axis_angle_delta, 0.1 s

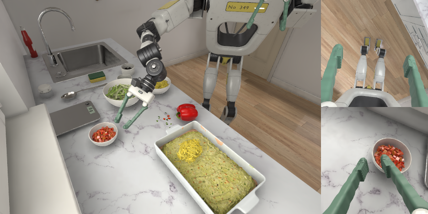R 862 -497 96, 67 -43 -61, -30 -90 31, 26. L 432 40 370, 0 0 -100, 0 -100 0, 124. Camera 1353 -252 612, -76 -14 -64, -19 98 1

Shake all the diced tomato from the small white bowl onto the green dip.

right position: 0.3 -0.1 -0.5
left position: 0.0 0.0 0.0
